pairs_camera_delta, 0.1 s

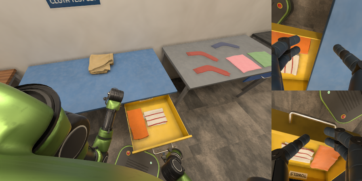R 215 423 693, -4 42 91, -81 52 -27, 27, tips 0 -22 145, 12 22 146, -12 22 146. L -147 87 816, -3 51 86, -38 -80 46, 63, tips 0 41 146, 12 -39 147, -12 -40 147. Base. Head 20 55. Camera 1633, 0 -57 -82

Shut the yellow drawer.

R: position x=+5 y=+14 z=+7 rotation rx=+0.0 ry=+1.3 rz=+2.8 grip=+3 thumb thumb_x=+0 thumb_y=-2 thumb_z=+1 index index_x=+0 index_y=+1 index_z=+1 middle middle_x=+0 middle_y=+1 middle_z=+0 | L: position x=-22 y=-10 z=-4 rotation rx=+0.0 ry=-0.6 rz=-0.8 grip=+4 thumb thumb_x=+0 thumb_y=+2 thumb_z=+0 index index_x=+0 index_y=-3 index_z=+0 middle middle_x=+0 middle_y=-3 middle_z=+0 | base forward=+0 left=+0 turn_left=+0.0
